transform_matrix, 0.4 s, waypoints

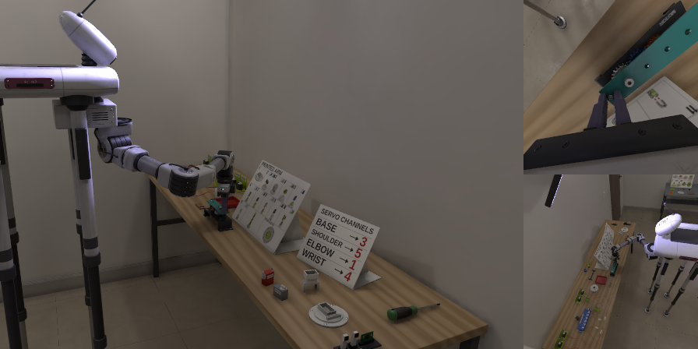R 668 -51 89, 0 -1 -100, 51 86 -1, 14. Base. Camera 3 -1717 741, 43 86 -27, 90 -44 3
matrix: -0.859 0.511 -0.001 0.668 0.511 0.859 -0.006 -0.051 -0.002 -0.006 -1.000 0.089; gripper: 0.014
base: 0.000 0.000 0.000

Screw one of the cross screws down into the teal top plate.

matrix: -0.927 -0.375 0.000 0.668 -0.375 0.927 -0.006 -0.051 0.002 -0.005 -1.000 0.090
